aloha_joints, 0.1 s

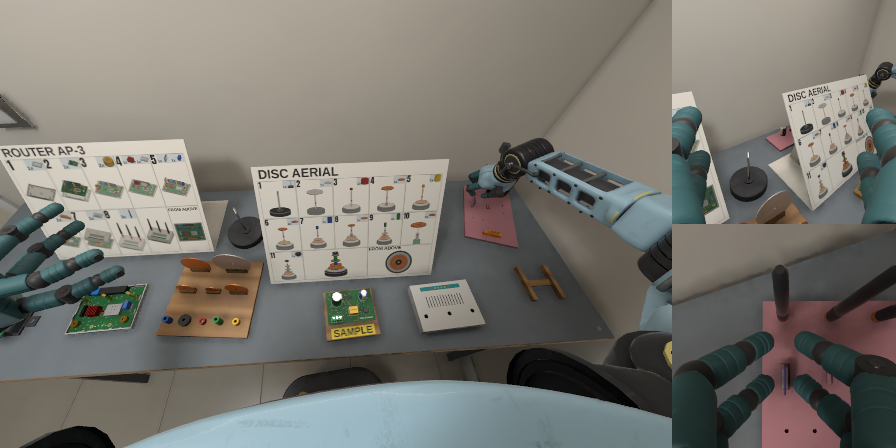R joints 60 67 -75 72 -113 52 -54, 574 -522 915, 42 -18 -89, -40 -92 0, 14, tips 19 -15 131, 19 15 131, -19 15 131, -19 -15 131. L joints -27 16 59 140 -64 77 -134, 339 301 1181, 71 -70 -7, -70 -71 7, 112, tips 19 66 131, 19 -66 131, -19 -66 131, -19 66 131. Torso joints 767. Base. Camera 124 -11 1457, 57 -8 -81, -14 -99 0
[-0.479, 0.277, 1.035, 2.438, -1.117, 1.348, -2.343, 1.00, 0.019, 0.066, 0.131, 0.019, -0.066, 0.131, -0.019, -0.066, 0.131, -0.019, 0.066, 0.131, 1.046, 1.172, -1.302, 1.265, -1.974, 0.900, -0.946, 0.12, 0.019, -0.015, 0.131, 0.019, 0.015, 0.131, -0.019, 0.015, 0.131, -0.019, -0.015, 0.131, 0.767, 0.000, 0.000, 0.000]

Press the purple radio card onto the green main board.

[-0.479, 0.277, 1.035, 2.438, -1.117, 1.348, -2.343, 1.00, 0.019, 0.066, 0.131, 0.019, -0.066, 0.131, -0.019, -0.066, 0.131, -0.019, 0.066, 0.131, 1.010, 1.135, -1.315, 1.213, -1.989, 0.848, -0.930, 0.12, 0.019, -0.014, 0.131, 0.019, 0.015, 0.131, -0.019, 0.015, 0.131, -0.019, -0.015, 0.131, 0.767, 0.000, 0.000, 0.000]
